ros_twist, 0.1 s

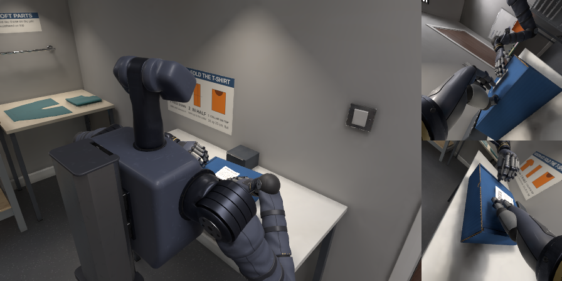R 410 -36 864, 18 15 -97, 29 94 20, 30, tips 55 104 74, 27 143 97, 4 153 102, -18 145 97, -40 122 86. L 433 198 922, 35 -62 -70, 11 77 -63, 21, tips 14 -31 123, 21 -67 126, 4 -67 125, -12 -68 122, -27 -69 109. Base. Camera -315 -516 1549, 67 59 -44, 67 -75 1

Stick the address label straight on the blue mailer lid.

right_twist: {linear: {x: -0.006, y: 0.025, z: 0.006}, angular: {x: 0.00, y: 0.00, z: 0.00}}
right_gripper: {position: 0.013}
right_thumb: {thumb_x: 0.000, thumb_y: 0.000, thumb_z: 0.000}
right_index: {index_x: 0.000, index_y: 0.000, index_z: 0.000}
right_middle: {middle_x: 0.000, middle_y: 0.000, middle_z: 0.000}
right_ring: {ring_x: 0.000, ring_y: 0.000, ring_z: 0.000}
right_little: {little_x: 0.000, little_y: 0.000, little_z: 0.000}
left_twist: {linear: {x: 0.004, y: -0.001, z: 0.003}, angular: {x: 0.00, y: 0.00, z: 0.00}}
left_gripper: {position: 0.059}
left_thumb: {thumb_x: 0.000, thumb_y: 0.000, thumb_z: 0.000}
left_index: {index_x: 0.000, index_y: 0.000, index_z: 0.000}
left_middle: {middle_x: 0.000, middle_y: 0.000, middle_z: 0.000}
left_ring: {ring_x: 0.000, ring_y: 0.000, ring_z: 0.000}
left_little: {little_x: 0.000, little_y: 0.000, little_z: 0.000}
cmd_vel: {linear: {x: 0.000, y: 0.000}, angular: {z: 0.00}}
